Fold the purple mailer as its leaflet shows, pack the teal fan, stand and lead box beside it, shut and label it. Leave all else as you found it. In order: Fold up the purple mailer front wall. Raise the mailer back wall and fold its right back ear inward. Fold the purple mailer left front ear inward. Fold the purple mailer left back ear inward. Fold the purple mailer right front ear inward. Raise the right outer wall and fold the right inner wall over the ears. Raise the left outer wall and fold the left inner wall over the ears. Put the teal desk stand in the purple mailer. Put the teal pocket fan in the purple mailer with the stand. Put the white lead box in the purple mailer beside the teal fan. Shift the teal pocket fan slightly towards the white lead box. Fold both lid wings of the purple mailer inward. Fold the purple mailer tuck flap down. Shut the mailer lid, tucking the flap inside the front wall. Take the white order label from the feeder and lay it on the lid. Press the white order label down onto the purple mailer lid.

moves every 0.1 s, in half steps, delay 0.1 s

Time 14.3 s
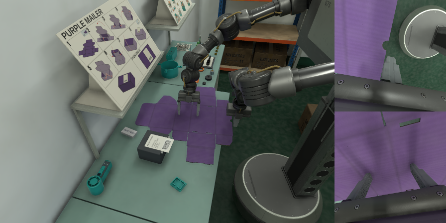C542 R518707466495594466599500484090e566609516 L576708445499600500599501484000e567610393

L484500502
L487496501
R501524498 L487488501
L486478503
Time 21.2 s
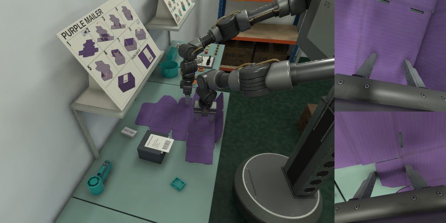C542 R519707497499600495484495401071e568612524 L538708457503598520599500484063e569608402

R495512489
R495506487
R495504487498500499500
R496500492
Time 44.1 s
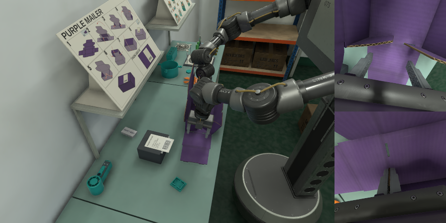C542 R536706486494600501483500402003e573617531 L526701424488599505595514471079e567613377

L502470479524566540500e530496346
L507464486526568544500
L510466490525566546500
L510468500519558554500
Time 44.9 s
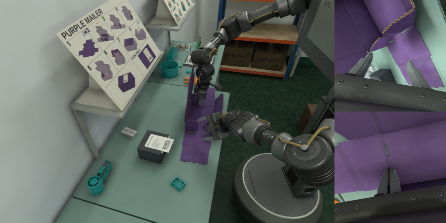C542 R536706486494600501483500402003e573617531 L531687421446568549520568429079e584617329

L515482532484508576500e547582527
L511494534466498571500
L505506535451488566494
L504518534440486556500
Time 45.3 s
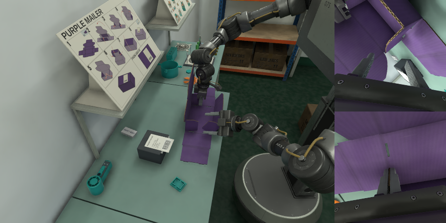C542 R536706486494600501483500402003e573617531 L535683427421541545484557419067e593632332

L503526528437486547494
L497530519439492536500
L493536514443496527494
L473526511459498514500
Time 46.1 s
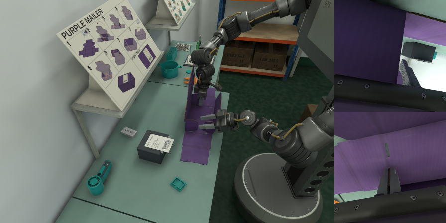C542 R536706486494600501483500402003e573617531 L528690434408533519480500402043e596647361

L468534507490500457494e481478475
L488542504489502449500e504498476
L502542501488502446494e526518491
L507532497492500458500
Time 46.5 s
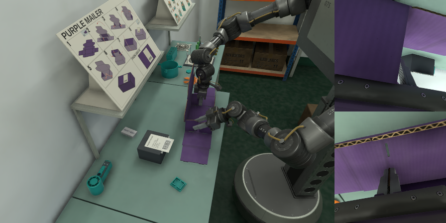C542 R536706486494600501483500402003e573617531 L523695435422560517479500402031e592643357

L502518497495500479494
hold
L494506498498502499494
L494506498
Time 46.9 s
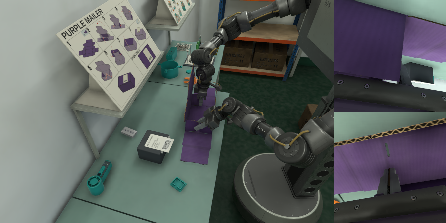C542 R536706486494600501483500401003e573617531 L525698435430570515479500402019e596646358

L493506496498500499494
hold
L492506494500498500496
hold
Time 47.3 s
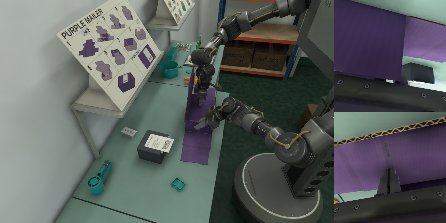C542 R536706486494600501483500401003e573617531 L525698435431571514479500402009e596646358

L492506497500500500497
hold
L492506497500500500497
hold
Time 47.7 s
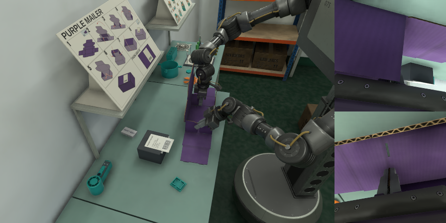C542 R536706486494600501483500401003e573617531 L525698435431571515479500402003e596646358

hold
R507530497499498494500 L493506500498500499504
L494506501
hold
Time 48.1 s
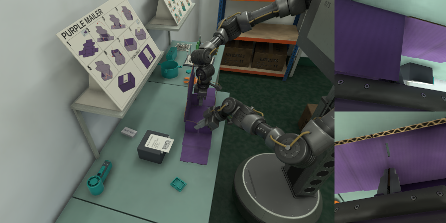C542 R536706486494600501483500401003e573617531 L524698434431571515479500402002e596646357

hold
hold
hold
R499520497499504494518
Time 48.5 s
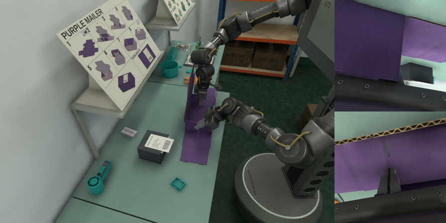C542 R536706486495600501483500401003e573617531 L524698434431571515479500402002e596646357

R497510498499508494500
R497508498
R499494497
R521490495500496500500e500494510 L500506500500500500500
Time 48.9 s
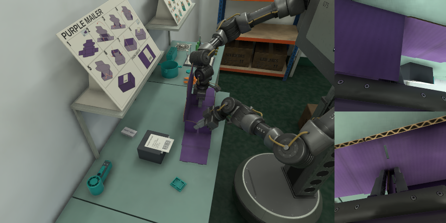C542 R536708486496600501479500402021e573617530 L524698434431571514480500402002e596646357

R538488497500490500505e506496523
R540492513500472500500e508494534
R530496527501454498507
R522498542503440499500
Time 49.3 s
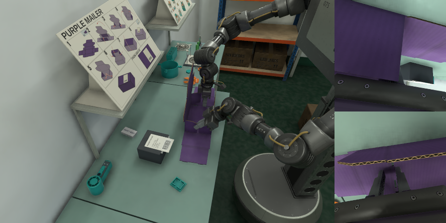C542 R542705487496600501492500400032e573616534 L524698434431570514480500402002e596646357

R517498546503432499507
R515498549503428499500
R513498548501428498507
R515498549503428499500
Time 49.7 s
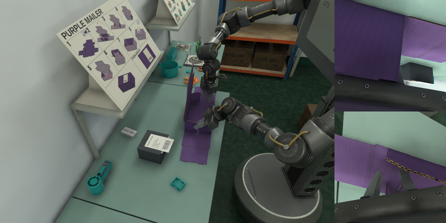C542 R546705496496600501538502408046e576613543 L524698434431570514480500402002e596646358

R516498547504430498514
R515498539504436498500e507478532
R511498527503442499525e503480524
R509500511503452499500e499486512
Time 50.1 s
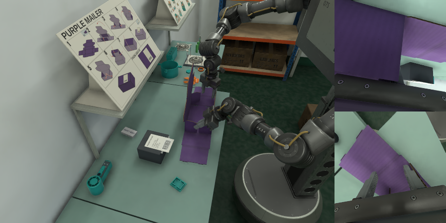C542 R549704504497600501572503431061e578610551 L524698434431570514479500402002e596646357

R508502498501464498535
R506500492501468498500
R504500491503472499500
R503502492502482501500
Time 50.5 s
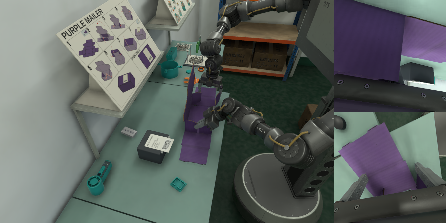C542 R551704504497600501590503457110e577608552 L524698434431570515479500402002e596646357

R502502497500492500500
R500502500
hold
hold
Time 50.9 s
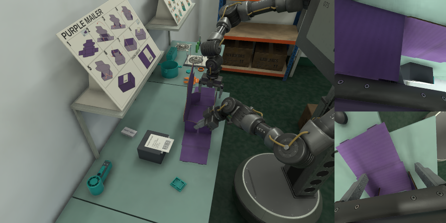C542 R551704504497600501593504463110e577608551 L524698434430570514480500402002e596646357

hold
R500500500
R503500499
hold
R501500498
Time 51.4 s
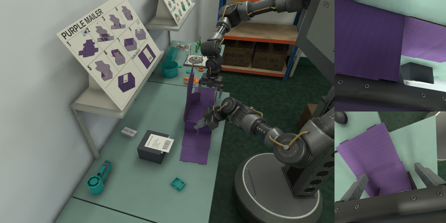C542 R551704504497600501593504463110e577607551 L524698434430570514480500402002e596646357

hold
hold
hold
R481500482497506505500
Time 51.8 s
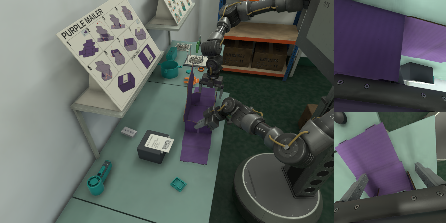C542 R551704503497600501593504463110e577608551 L524698434430570514480500402002e596646357

R464500464495508511493
R452500460495496514500
R452500467498478513470
R463498473503472509500
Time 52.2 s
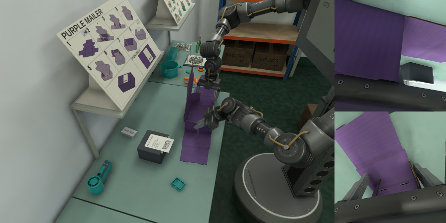C542 R545704498490599499593509463096e576608548 L524698434430570514480500402002e596646357

R478498468507476504468
R489498466507482500500
R492496466507488497490
R490496457
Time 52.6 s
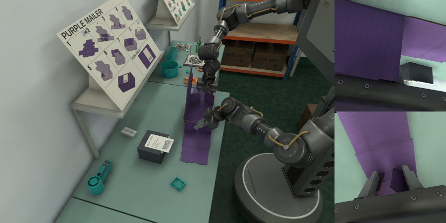C542 R541704492488599501597512479056e572608542 L524698434430570514480500402002e596646357

R485496447501498496511
R484496441499500494500
R486496439497502493535e481494439
R488496446
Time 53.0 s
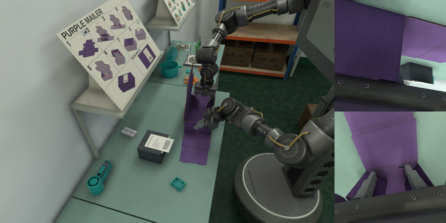C542 R538703482490600502598510481074e569608532 L524698434430570515480500402002e596646357

R490496457499500494500
R495496468
R498496474498500499500
hold
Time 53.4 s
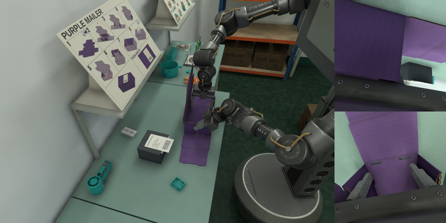C542 R536703478493600502598507481089e567607524 L523698433431570515479500402002e596646356

hold
hold
hold
hold
hold
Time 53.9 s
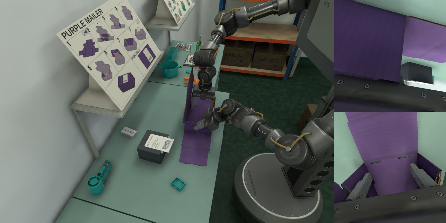C542 R536703477494600501598507481089e566607524 L523698433431570515479500402002e596646356

R501498496500500500490
R502498504500500500490
R506498526500502500490
R510500553502502501490
R514502575499504502490
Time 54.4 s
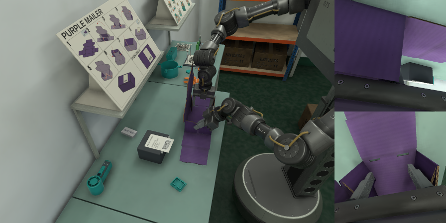C542 R537702478494600501598507481079e567607526 L524698434430570515480500402002e596646357

R516502586496512502460
R517500589487534501460
R518500584480558501460
R515498581474572502500e565506611
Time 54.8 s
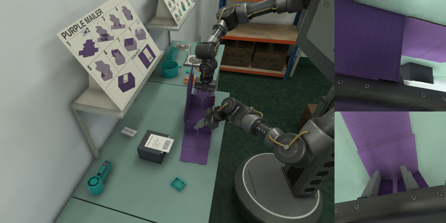C542 R540702494492600499595507470040e572607542 L524698434430570514480500402002e596646357

R515500578473576501480e571504606
R514500572468574498500e575504597
R516504569466572494479
R514504565465570491500
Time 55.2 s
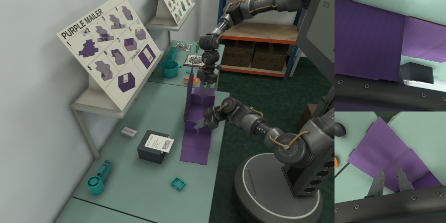C542 R543702509488598485568497427026e586608564 L524698434430570514480500402002e596646357

R513506567463570487495
R512506564461570486500
R511506566460570487495
R511506563462570489500
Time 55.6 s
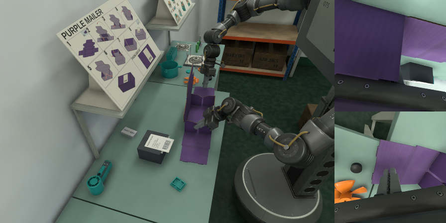C542 R546703523484593467525472407003e602610577 L524698434430570514480500402002e596646357

R509504562465564488500
R505502539476542493500
hold
R498502499
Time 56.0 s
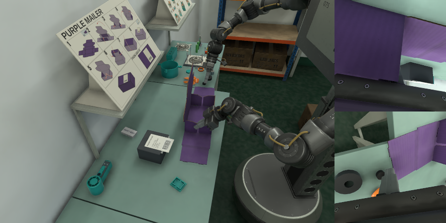C542 R548704534474586455484451415000e615610585 L524698434430570514480500402002e596646357

hold
hold
hold
R499500487 L499506494515500496490
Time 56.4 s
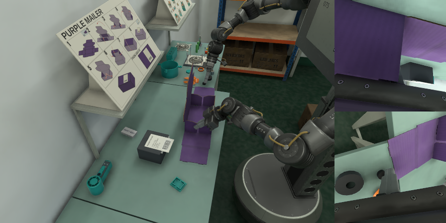C542 R548704534473585455483450415000e615611585 L524698434430570514480500402002e596646357

R497500476 L498504489526500494500
R495498468 L498504489523500494500
R494494469501500498510e486500493
R494474474498500499507e490488500
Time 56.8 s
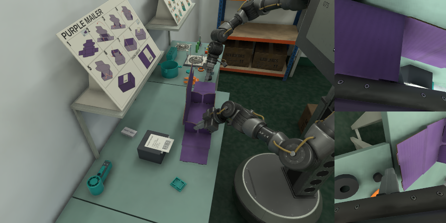C542 R548704531473585455483450415000e615612584 L524698433432570523480512403002e600648354

R496450478494500501527e496476509
R493440478491502503500
R494446469488500504540
R492462466486500503540
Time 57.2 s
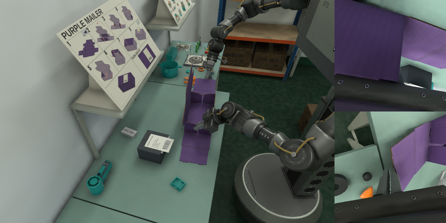C542 R547696526472584453483447417011e614608585 L523698433432570523480512403002e600648353

R492478466483500503540
R491492460482500502530
R491502453481498504500
R487510438482498505500
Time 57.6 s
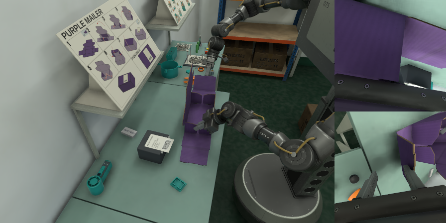C542 R546690520471578444484438423069e615608586 L523698432432570522480511403002e599648353

R486518432485500504500
R486526432489500502500
R487536441492500502500
R489544452
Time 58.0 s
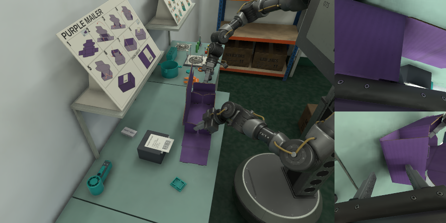C542 R543693507469570436486430430070e612615581 L524698432432570522480511403002e599648353

R493544461
R494518474
R495488482500500500500 L499504504501500498500
R496464492494500501500 L500506507496500499500
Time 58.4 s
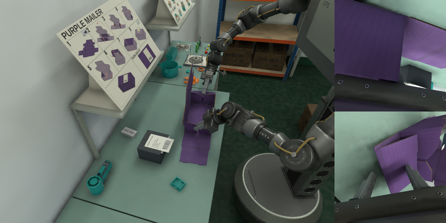C542 R541700499469568434486428432070e609622575 L524698432432570522480512403002e600648353

R498458496489500502496 L500506510489502502500
R496464488 L502506511484502502500
R494474474497500501488e488490499 L502506511483502503500
R491476460507500497500 L503506507487502501500
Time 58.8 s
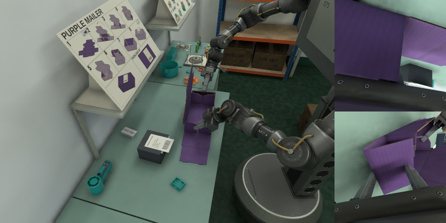C542 R541693497468565431487425435066e610620577 L524698433431570518480505402002e597647356

R489476452517500497500
R488478446523500494500
R488486446528500495500
R489496452534500492500
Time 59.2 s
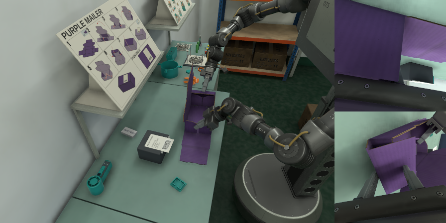C542 R540688490469570436486430430058e603618573 L524698434430570514479500402002e596646357

R490504457540498491497
R494510467551498489497
R496514473558500489500
R497520479564500488500
